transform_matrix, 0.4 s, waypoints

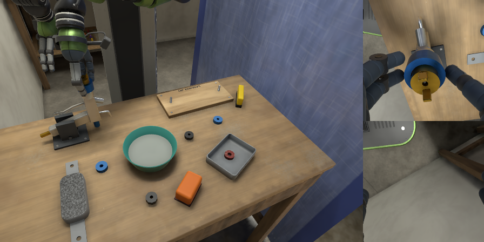R 155 -221 106, 18 0 -98, 98 0 18, 126, tips 0 -75 146, 12 74 147, -12 74 147. L 393 -44 179, -1 0 -100, 100 10 -1, 46, tips 0 34 145, 12 -30 147, -12 -29 146. Camera 923 180 563, -71 6 -70, 3 100 6
right matrix: 0.001 0.984 0.177 0.155 1.000 0.000 -0.002 -0.221 -0.002 0.177 -0.984 0.106; gripper: 0.126; thumb: 0.000 -0.075 0.146; index: 0.012 0.074 0.147; middle: -0.012 0.074 0.147
left matrix: -0.097 0.995 -0.010 0.393 0.995 0.097 -0.003 -0.044 -0.002 -0.010 -1.000 0.179; gripper: 0.046; thumb: 0.000 0.034 0.145; index: 0.012 -0.030 0.147; middle: -0.012 -0.029 0.146

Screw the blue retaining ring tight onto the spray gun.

right matrix: 0.001 0.984 0.176 0.155 1.000 0.000 -0.002 -0.221 -0.002 0.176 -0.984 0.106
left matrix: -0.868 0.496 -0.004 0.394 0.496 0.868 0.001 -0.045 0.004 -0.001 -1.000 0.180; gripper: 0.039; thumb: 0.000 0.030 0.145; index: 0.012 -0.026 0.147; middle: -0.012 -0.026 0.146
